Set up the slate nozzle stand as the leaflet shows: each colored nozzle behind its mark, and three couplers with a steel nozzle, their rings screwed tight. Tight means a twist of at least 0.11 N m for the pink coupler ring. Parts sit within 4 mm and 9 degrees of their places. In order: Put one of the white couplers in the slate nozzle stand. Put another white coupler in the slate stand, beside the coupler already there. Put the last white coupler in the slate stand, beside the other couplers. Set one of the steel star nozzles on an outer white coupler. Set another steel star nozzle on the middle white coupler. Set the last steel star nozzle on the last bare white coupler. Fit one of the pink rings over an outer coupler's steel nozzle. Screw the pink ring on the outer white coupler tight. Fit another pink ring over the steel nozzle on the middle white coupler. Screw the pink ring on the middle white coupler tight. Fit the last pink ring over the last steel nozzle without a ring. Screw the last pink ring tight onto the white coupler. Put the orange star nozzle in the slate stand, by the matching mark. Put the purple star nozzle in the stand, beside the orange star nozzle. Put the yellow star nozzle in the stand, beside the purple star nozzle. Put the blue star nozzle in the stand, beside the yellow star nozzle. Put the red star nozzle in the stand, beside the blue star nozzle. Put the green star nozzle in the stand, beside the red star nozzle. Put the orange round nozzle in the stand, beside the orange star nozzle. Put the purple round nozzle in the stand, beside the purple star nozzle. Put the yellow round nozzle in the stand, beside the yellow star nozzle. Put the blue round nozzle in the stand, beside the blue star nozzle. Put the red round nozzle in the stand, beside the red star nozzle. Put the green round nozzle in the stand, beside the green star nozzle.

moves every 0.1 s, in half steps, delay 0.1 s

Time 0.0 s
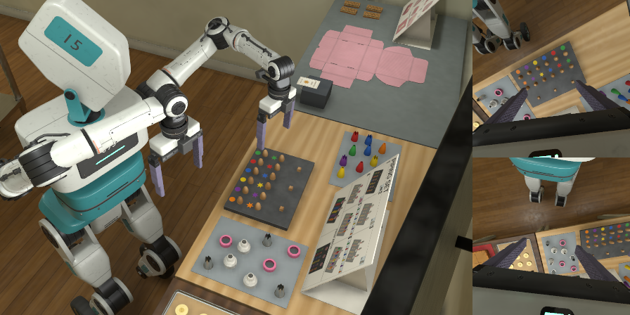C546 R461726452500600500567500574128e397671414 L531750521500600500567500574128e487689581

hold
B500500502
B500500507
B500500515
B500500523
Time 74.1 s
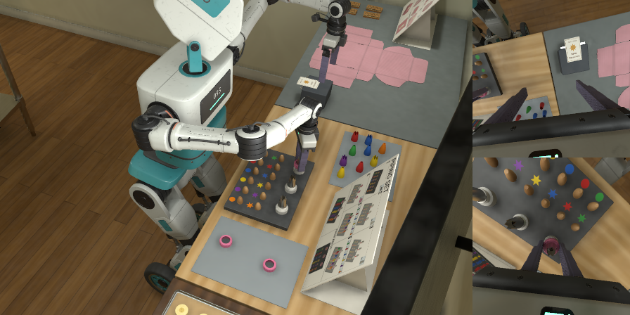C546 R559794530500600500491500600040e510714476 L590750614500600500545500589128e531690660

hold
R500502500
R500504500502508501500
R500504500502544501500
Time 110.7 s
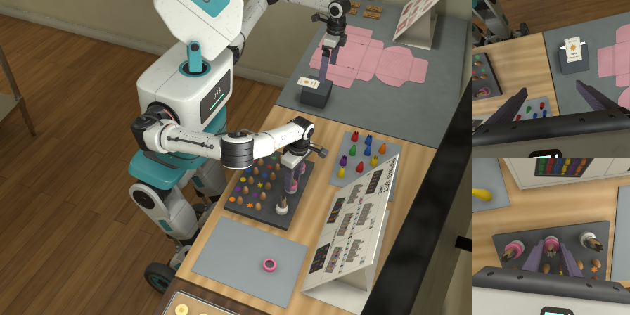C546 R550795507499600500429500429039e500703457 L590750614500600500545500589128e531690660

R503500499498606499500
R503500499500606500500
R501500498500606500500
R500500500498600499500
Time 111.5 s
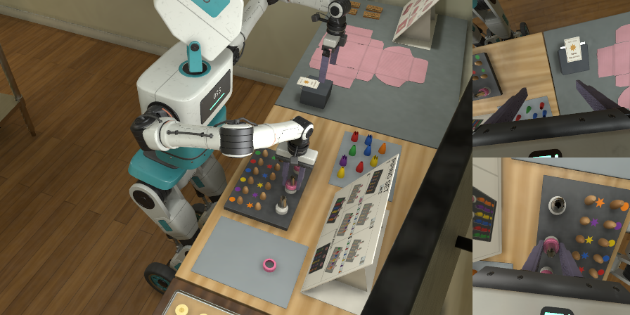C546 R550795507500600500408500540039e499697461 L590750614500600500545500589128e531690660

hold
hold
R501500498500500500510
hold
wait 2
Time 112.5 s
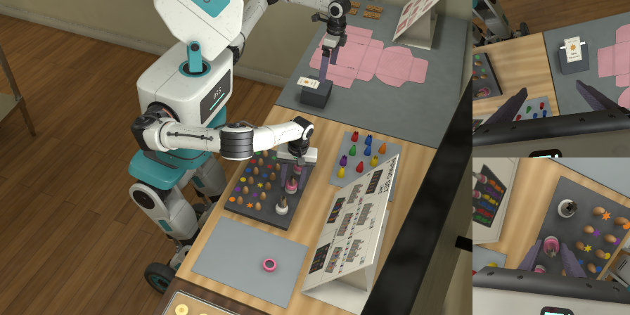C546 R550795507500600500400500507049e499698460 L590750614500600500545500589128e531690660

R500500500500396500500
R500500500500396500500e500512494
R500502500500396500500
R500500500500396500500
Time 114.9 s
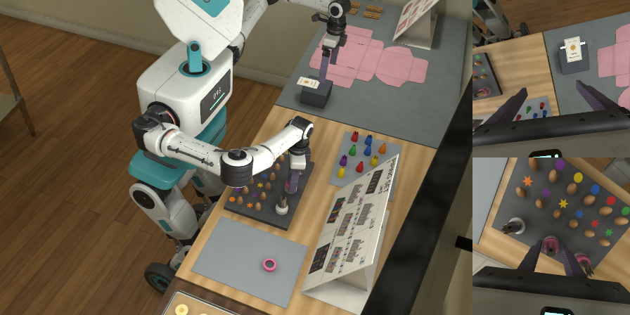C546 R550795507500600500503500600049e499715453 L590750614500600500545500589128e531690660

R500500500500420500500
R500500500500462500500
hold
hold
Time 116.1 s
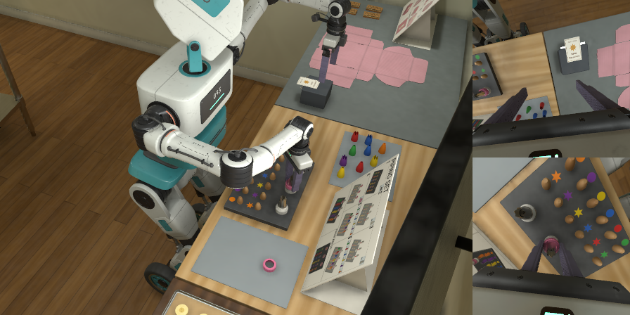C546 R550795507500600500463500593040e499716452 L590750614500600500545500589128e531689660

R500500500500604500500
R500500500500604500500e502490505
R500500500500604500500
R500500500500604500500
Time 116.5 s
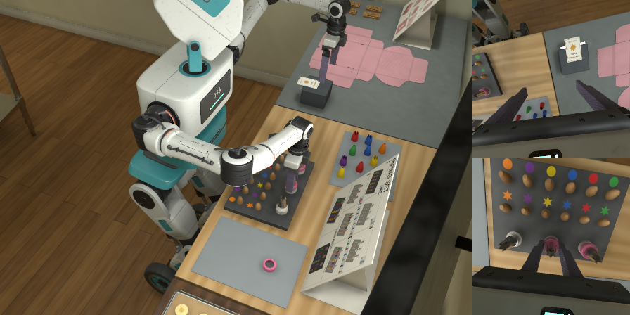C546 R550795507500600500549500587040e499714453 L590750614500600500545500589128e531689660

R500500500500604500500
R499500502500606500500e501488504
R501500503500606500500
R501500503500604500500
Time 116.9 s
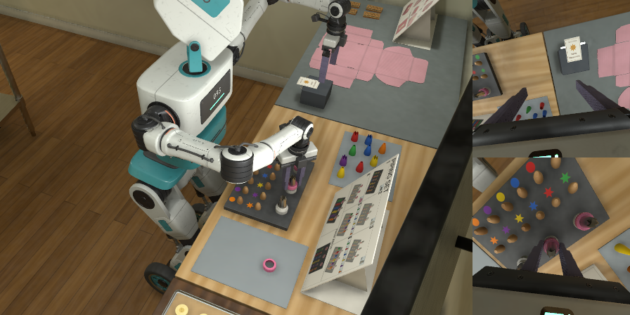C546 R550795507500600499597500524040e500712454 L590750614500600500545500589128e531690660

R501502503501604498500
R502502501501604498500
R502502501503604499500e499488502
R502502501501604498500
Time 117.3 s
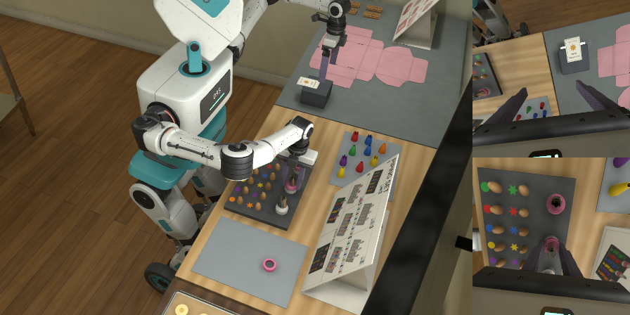C546 R550795507500600500585500447040e500711454 L590750614500600500545500589128e531690660

R502500501501604498500
R504500501500606500500
R504502501500606500500
R504502501499604497500
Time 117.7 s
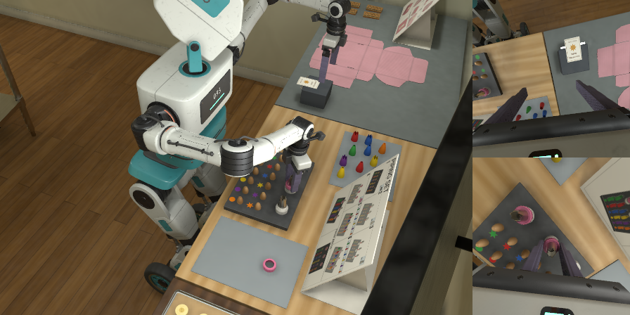C546 R550795507499600500520500402040e500708455 L590750614500600500545500589128e531690660

R502502501499604497500e500482506
R502502501501604498500
R502502501501604498500
R503500499500606500500
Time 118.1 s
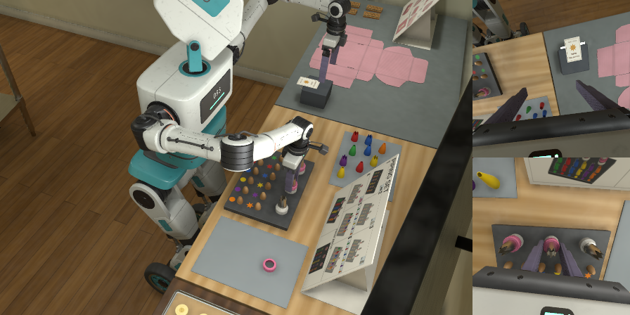C546 R550795507500600500443500418040e500705456 L590750614500600500545500589128e531689660

R503500499500606500500e501482511
R503502499500604500500
R503502499498604499500
R503502499498604499500
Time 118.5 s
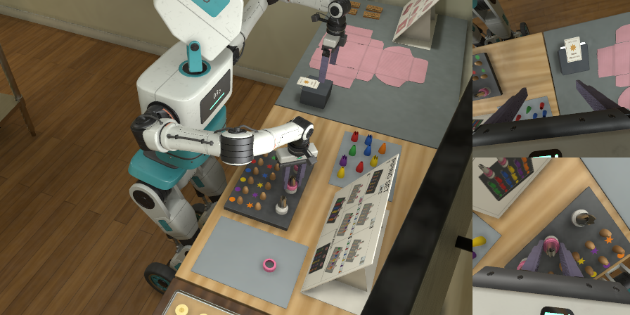C546 R550795507500600500403500474040e500701458 L590750614500600500545500589128e531689660

R503502499500598500500
R501500498500560500500
R501500498498520499500
hold
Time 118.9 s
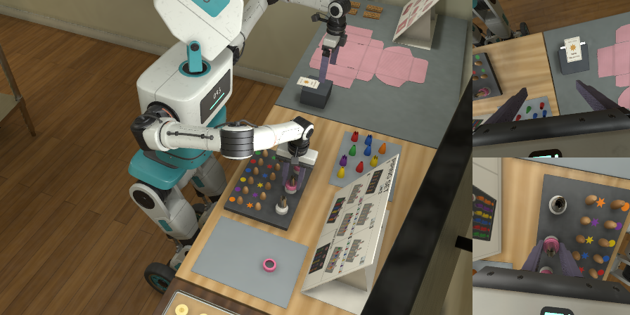C546 R550795507500600500408500540040e500698460 L590750614500600500545500589128e531689660

hold
R501500498500500500510
R500500500500500500509
hold
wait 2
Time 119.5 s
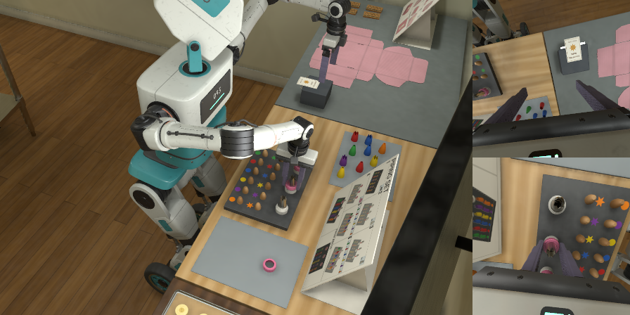C546 R550795507500600500409500540048e500698460 L590750614500600500545500589128e531689660

hold
R500500500500492500500
R500500500500454500500
R500502500500416500500
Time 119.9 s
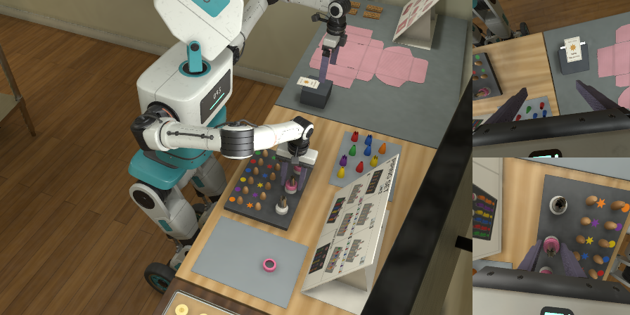C546 R550795507500600500406500533049e500698460 L590750614500600500545500589128e531689660

R500502500500398500500
R500500500500396500500e499514491
R500500500502396501500
R500500500500394500500
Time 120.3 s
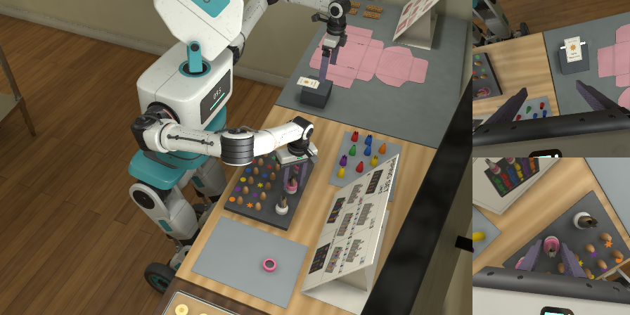C546 R550795507500600500409500458049e500702458 L590750614500600500545500589128e531690660

R502500501500394500500
R500500500500396500500
R500500500500396500500
R500500500500396500500
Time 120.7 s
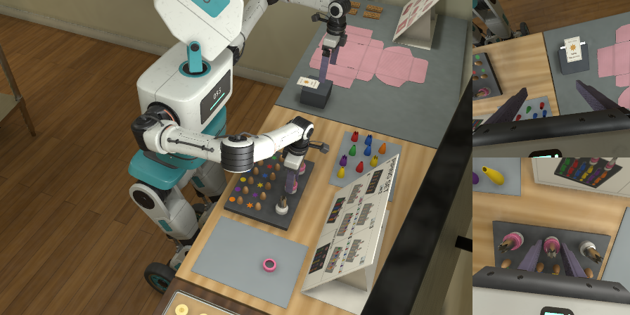C546 R550795507500600500468500405049e500706456 L590750614500600500545500589128e531690660

R500500500502396501500e499508496
R500500500500396500500
R500500500500394500500
R500500500500394500500
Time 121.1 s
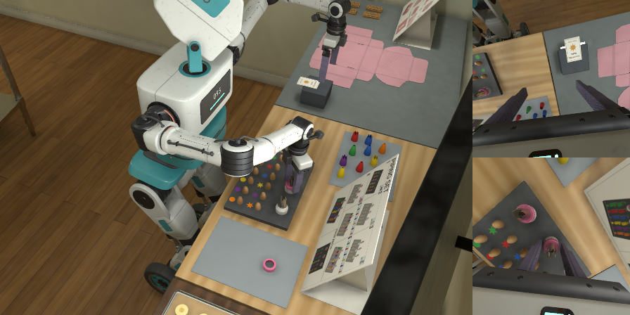C546 R550795507500600500546500411049e500708455 L590750614500600500545500589128e531690660

R501500498500396500500
R500500500500396500500
R500502500502396501500
R500500500500396500500
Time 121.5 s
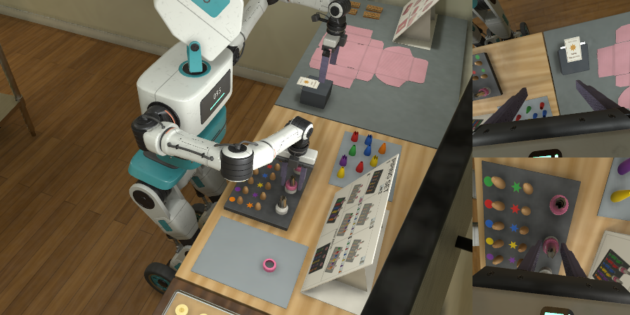C546 R550795507500600500596500473049e500711454 L590750614500600500545500589128e531690660

R500500500500396500500e502504501
R499500502499394502500
R500500500500394500500
R500500500500396500500
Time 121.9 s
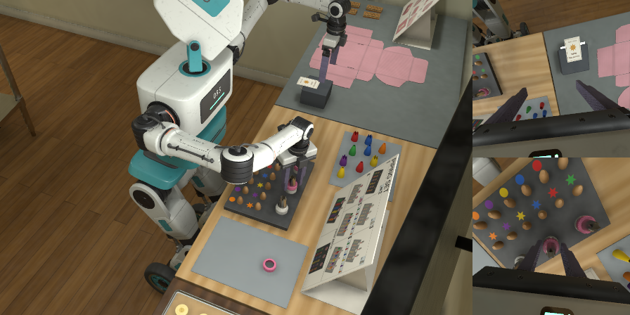C546 R550795507500600500586500551049e500713454 L590750614500600500545500589128e531689660

R500500500500396500500
R500500500500394500500
R500500500500396500500
R500500500500396500500
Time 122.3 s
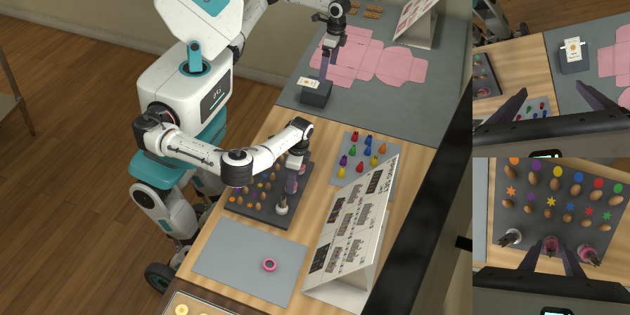C546 R550795507500600500522500598049e499715453 L590750614500600500545500589128e531689660

R500500500500396500500e501498503
R500500500500402500500
R500500500500440500500
R500500500500480500500
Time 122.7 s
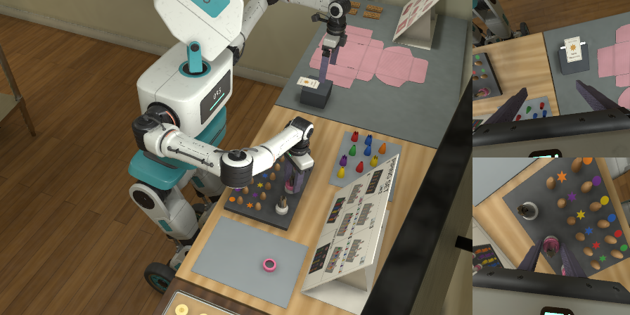C546 R550795507500600500455500590049e499716453 L590750614500600500545500589128e531690660

hold
hold
R500500500500502500486
hold
hold
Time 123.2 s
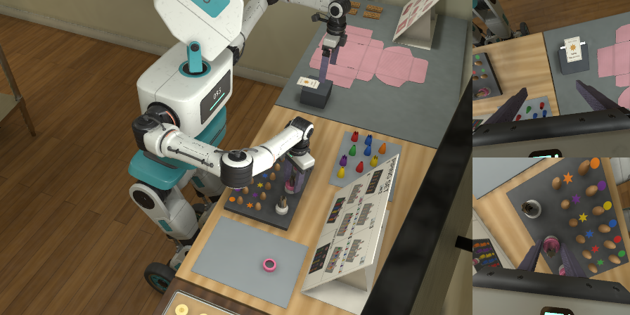C546 R550795507500600500448500585049e499716453 L590750614500600500545500589128e531690660

hold
hold
hold
R500500500498506499500
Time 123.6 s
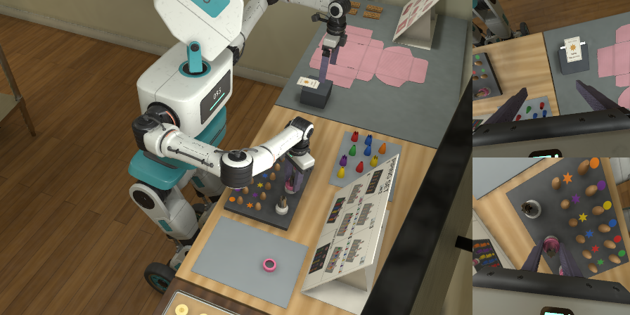C546 R550795507500600500448500586041e499716453 L590750614500600500545500589128e531690660

R500500500498544499494
R500500500500584500500
R500500500500602500500
R500502500500604500500
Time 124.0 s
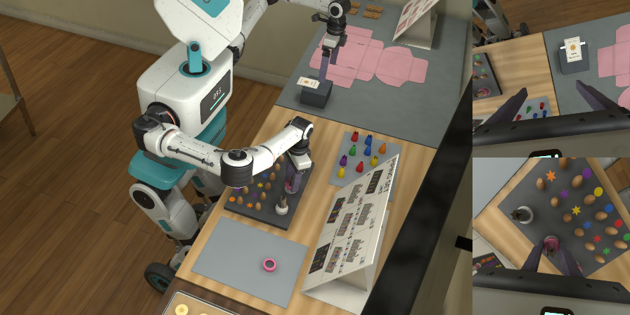C546 R550795507500600500479500598041e499716453 L590750614500600500545500589128e531690660

R500502500500604500500
R500502500500606500500
R500502500500606500500e499486502
R499500502500604500500
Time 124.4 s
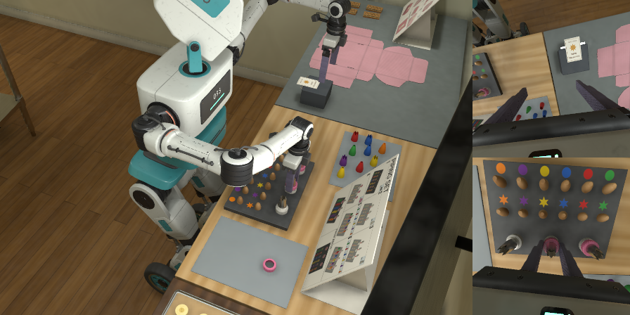C546 R550795507500600500548500588041e500715453 L590750614500600500545500589128e531690660

R499500502500604500500
R499500502500606500500
R501502503501606498500
R501502503501604498500
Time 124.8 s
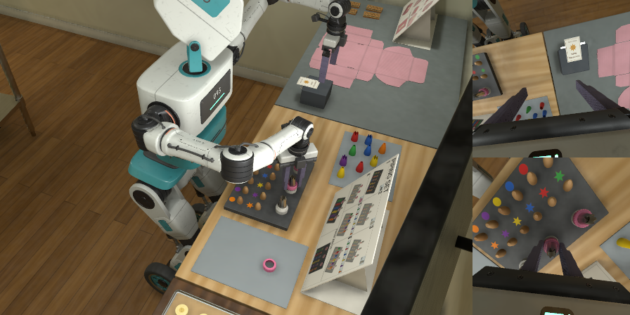C546 R550795507500600499599500516041e500712454 L590750614500600500545500589128e531689660

R501502503503604499500
R501502503503604499500e501486504
R501502503500604500500
R504502501500606500500
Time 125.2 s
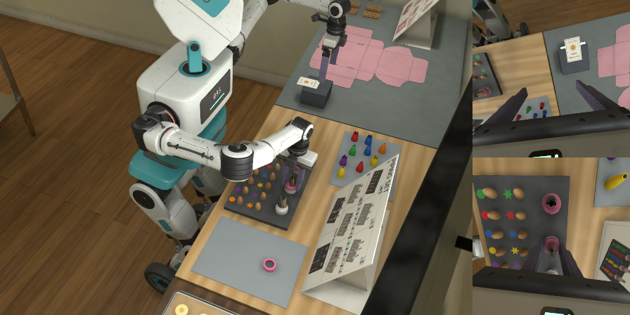C546 R550796507500600500580500439041e500710454 L590750614500600500545500589128e531689660

R504502501501606498500
R504502501501604498500
R504502501501604498500
R504502501501606498500
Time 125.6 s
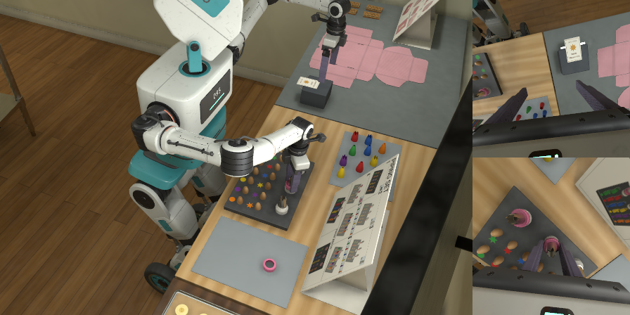C546 R549796507499600500511500401041e500708455 L590750614500600500545500589128e531689660

R504502501501606498500e501482509
R504502499500604500500
R503502499498604499500
R503502499499606497500
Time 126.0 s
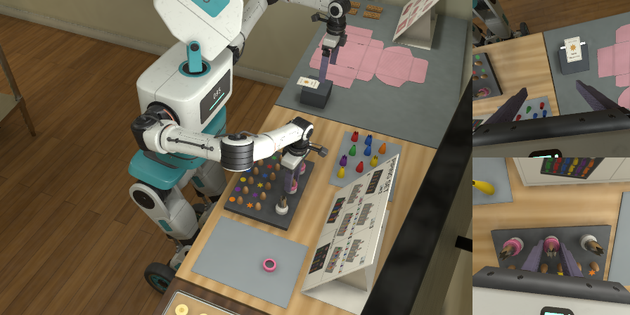C546 R549796507500600500443500418041e500705457 L590750614500600500545500589128e531689660

R503502499501606498500
R503500499500604500500
R503502499500604500500
R503502499498598499500
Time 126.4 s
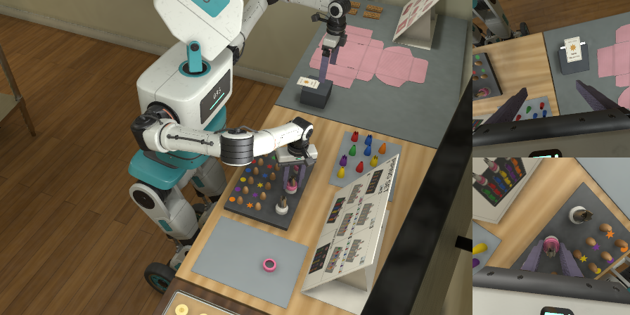C546 R550796507500600500401500484041e500701458 L590750614500600500545500589128e531689660

R501500498498560499500
R501500498500520500500
hold
hold
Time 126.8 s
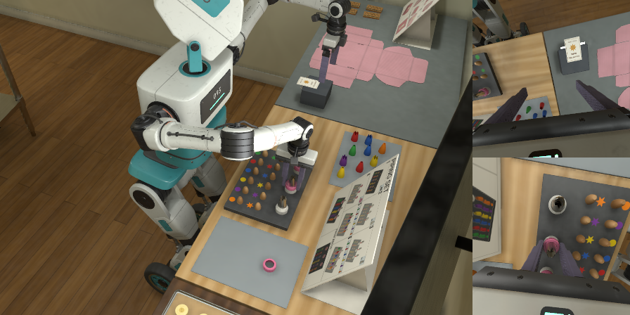C546 R550796507500600500408500540041e500699460 L590750614500600500545500589128e531689660

R501500498500500500510
R501500498500500500509
hold
hold
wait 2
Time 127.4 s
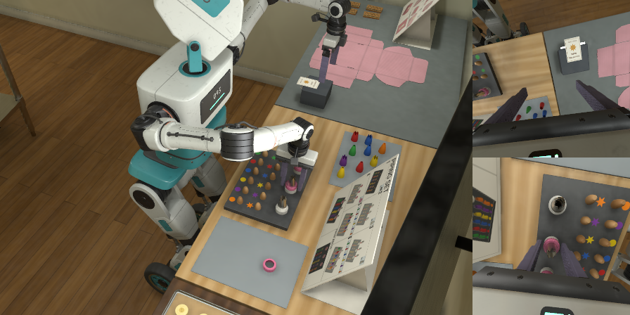C546 R550796507500600500408500540051e500699459 L590750614500600500545500589128e531689660

R499500502500476500500
R499500502500432500500
R500502500500404500500e502514494
R501500498500396500500
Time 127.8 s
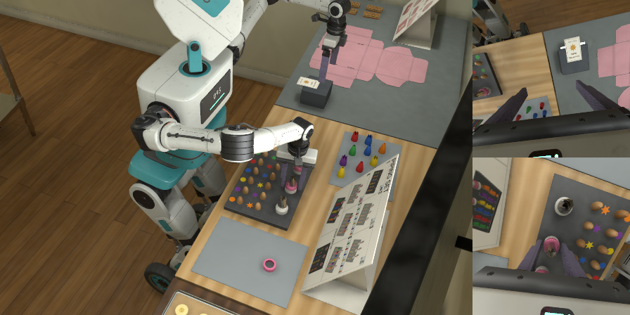C546 R550796507500600500403500526050e500700459 L590750614500600500545500589128e531689660

R500500500500396500500
R500500500500396500500
R499500502500396500500
R500500500500396500500
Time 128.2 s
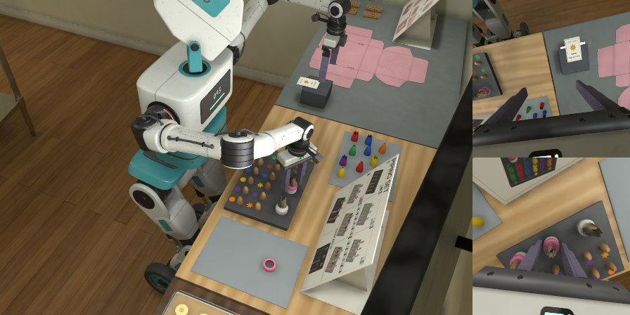C546 R550796507500600500419500441050e500704457 L590750614500600500545500589128e531689660

R500500500500394500500
R501502498500394500500
R500500500502396501500e499508496
R500500500502396501500
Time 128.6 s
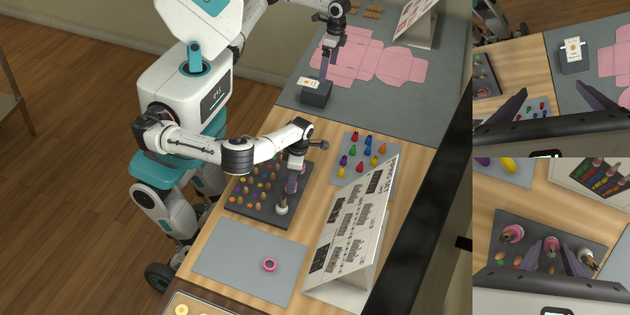C546 R550796507500600500478499402050e500708456 L590750614500600500545500589128e531689660

R500500500500396500500
R500500500500396500500
R500500500500394500500
R500500500500394500500
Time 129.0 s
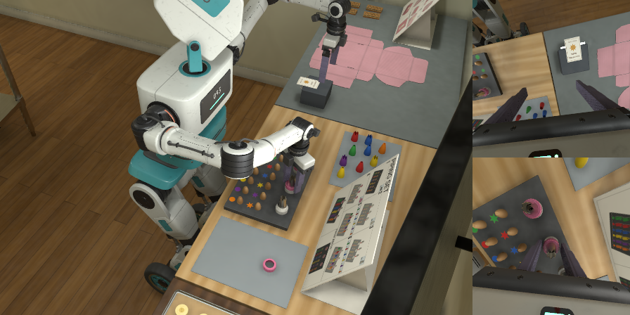C546 R550796507500600500563500422050e500710455 L590750614500600500545500589128e531689660

R500500500502396501500
R500500500502396501500
R500502500500396500500e500502500
R500500500500394500500
